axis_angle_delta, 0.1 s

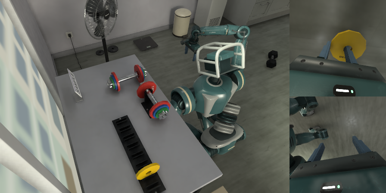R 368 -74 820, 0 0 -100, 100 1 0, 90. L 51 406 68, 0 1 -100, 12 99 1, 43. Base. Camera -538 798 1732, 58 -31 -75, -46 -89 1

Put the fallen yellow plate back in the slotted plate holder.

right position: 0.0 0.0 0.0; rotation: 0.99 -0.11 -0.04 0.1
left position: 0.1 0.0 0.2; rotation: 0.99 0.10 0.04 0.5; gripper: 2.8
base: 0.0 0.0 0.0
